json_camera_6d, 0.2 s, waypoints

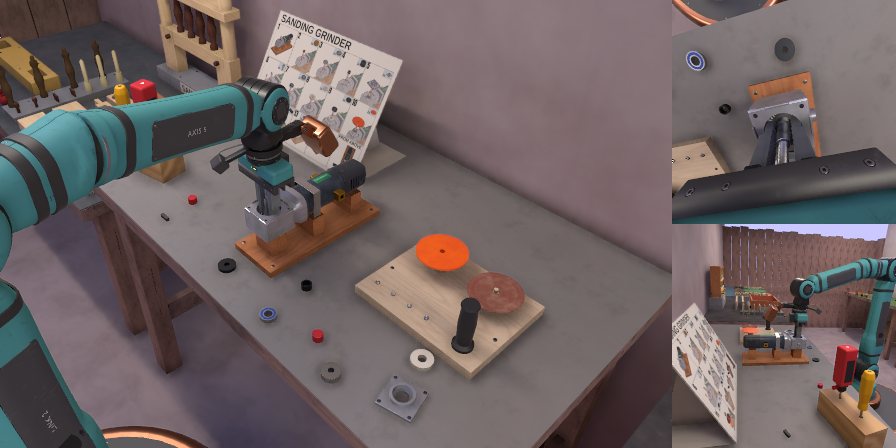R -128 -27 1151, 1 78 63, -67 -46 58, 21. Base. Camera 810, 0 -78 -63
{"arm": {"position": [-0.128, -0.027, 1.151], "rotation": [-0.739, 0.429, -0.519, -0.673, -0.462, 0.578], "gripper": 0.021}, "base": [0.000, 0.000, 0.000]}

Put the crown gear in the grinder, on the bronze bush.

{"arm": {"position": [-0.128, -0.028, 1.151], "rotation": [-0.739, 0.423, -0.524, -0.673, -0.451, 0.586], "gripper": 0.011}, "base": [-0.001, 0.000, 0.001]}
